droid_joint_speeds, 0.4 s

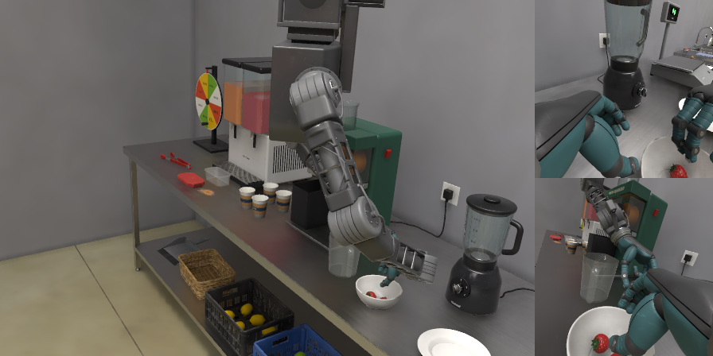R joints 26 34 -74 76 -64 52 96, 286 -46 117, -38 30 -87, 0 95 33, 42, tips 15 18 124, 24 75 125, 6 75 125, -10 40 66. L joints -25 30 -39 106 -42 -25 108, 294 76 128, 18 -57 -80, -97 -24 -4, 41, tips 15 -19 124, 24 -75 125, 6 -75 125, -10 -41 66. Torso joints 735. Base. Camera 157 -1507 941, -17 93 -34, 98 19 5

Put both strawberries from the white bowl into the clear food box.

[-0.01, -0.11, 0.00, -0.18, 0.01, 0.08, -0.21, 0.56, 0.000, 0.000, 0.000, 0.000, 0.000, 0.000, 0.000, 0.000, 0.000, 0.000, 0.000, 0.000, 0.00, 0.00, 0.00, 0.00, 0.00, 0.00, 0.00, 0.57, 0.000, 0.000, 0.000, 0.000, 0.000, 0.000, 0.000, 0.000, 0.000, 0.000, 0.000, 0.000, 0.000, 0.000, 0.000, 0.000]
